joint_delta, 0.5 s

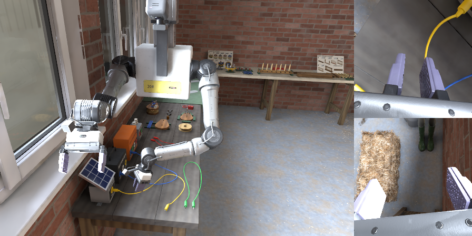R joints 72 -2 -18 44 13 -69 5, 825 -115 491, 69 12 -71, 18 -98 1, 94. L joints 42 12 -84 86 37 -63 18, 424 -68 89, 17 -28 -94, -85 -52 0, 26. Torso joints 521. Base. Camera 1369 198 919, -91 -8 -42, -10 99 3

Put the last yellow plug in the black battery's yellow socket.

L418597606587404371830500 B500500500
